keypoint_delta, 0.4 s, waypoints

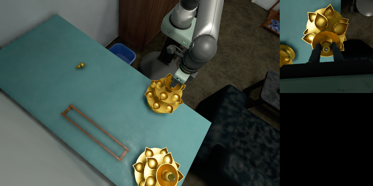R 238 546 295, 0 100 1, 58 0 82, 29. Camera 808, 13 91 39, 99 -15 0

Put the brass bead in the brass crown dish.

R500509500516501523484501477
